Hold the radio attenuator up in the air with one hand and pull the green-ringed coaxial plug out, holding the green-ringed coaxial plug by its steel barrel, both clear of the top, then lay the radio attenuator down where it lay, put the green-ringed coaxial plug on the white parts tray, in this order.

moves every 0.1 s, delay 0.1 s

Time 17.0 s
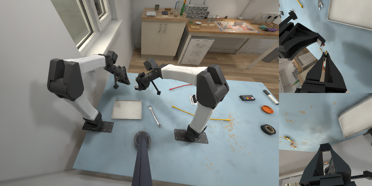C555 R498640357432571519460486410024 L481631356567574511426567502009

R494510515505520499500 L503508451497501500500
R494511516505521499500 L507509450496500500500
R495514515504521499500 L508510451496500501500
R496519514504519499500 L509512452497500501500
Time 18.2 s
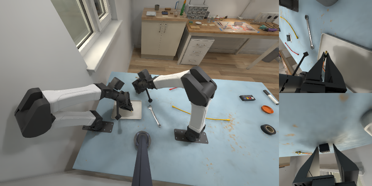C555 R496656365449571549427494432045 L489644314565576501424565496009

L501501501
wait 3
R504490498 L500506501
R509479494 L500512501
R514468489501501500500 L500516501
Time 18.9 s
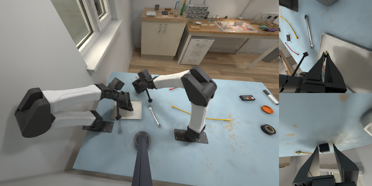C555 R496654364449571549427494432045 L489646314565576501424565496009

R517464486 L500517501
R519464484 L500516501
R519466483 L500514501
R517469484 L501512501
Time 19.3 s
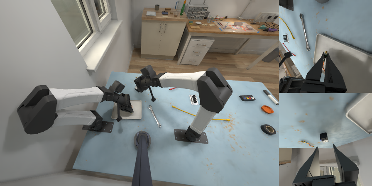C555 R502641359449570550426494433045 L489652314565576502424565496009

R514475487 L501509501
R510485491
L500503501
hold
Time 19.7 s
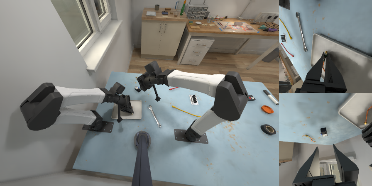C555 R506632355449570550426494433045 L489654314566575502425566496009

hold
L501500501500500500518
L502499501
L500501501
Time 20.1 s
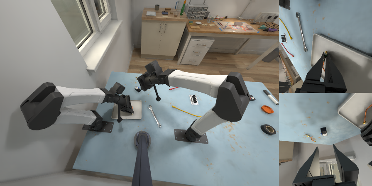C555 R506632355449570550426494433045 L491653314568573501427568496026

L497501501
L493492501
L487481501
L482470500501498502500
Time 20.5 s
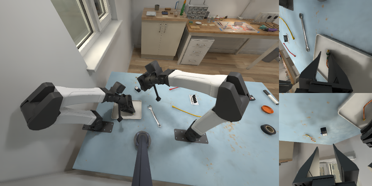C555 R506632355449570550426494433045 L490651314567574501426567496027

L478464499500497501500
L477462497500497501500
L478463496500497500500
L480466496500497500500
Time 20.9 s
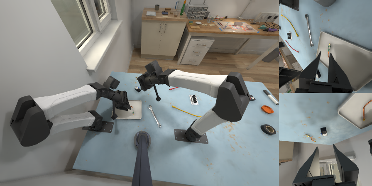C555 R506632355449570550426494433045 L481637314565576505425565494027

L483472497499497500500
L490482498
L496491498
L499497498500500499500
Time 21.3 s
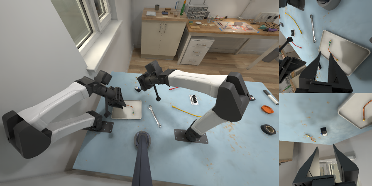C555 R506632355449570550426494433045 L476630313565576506424565491027

hold
hold
hold
hold
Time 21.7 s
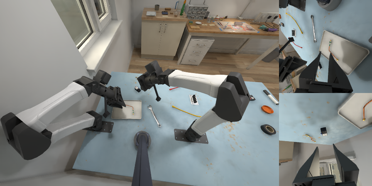C555 R506632355449570550426494433045 L476629313565576507425565491027

hold
hold
hold
hold
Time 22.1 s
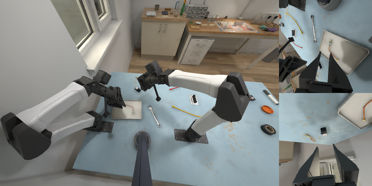C555 R506632355449570550426494433045 L476629313565576507425565491027

hold
hold
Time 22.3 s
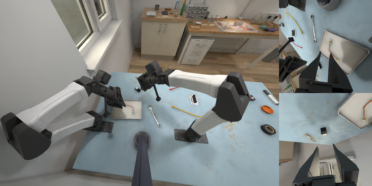C555 R506632355449570550426494433045 L476629313565576507425565491027

hold
hold
hold
hold
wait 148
done
